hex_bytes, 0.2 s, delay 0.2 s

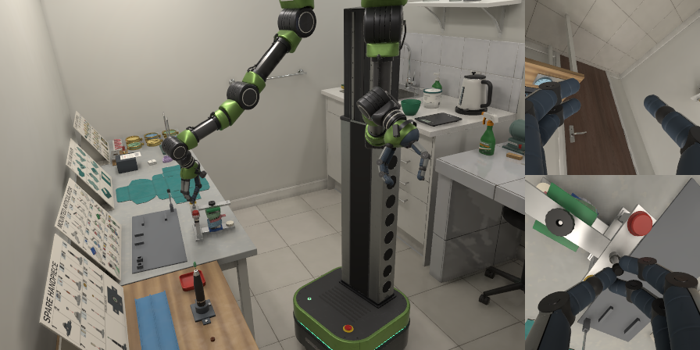R -338 741 1525, -5 100 -7, -55 -8 -83, 0, tips 0 -5 144, 12 15 147, -12 2 143. L 333 477 1016, -7 79 -61, 81 -31 -50, 67, tips 0 42 145, 12 -42 147, -12 -41 147. Base. Camera 1705, -3 40 92, 100 8 0

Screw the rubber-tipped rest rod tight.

8087F37FA8177DC99EFFF80080D7F38007F07FE800800800800800800800800800778800800800800800800800800800800800800
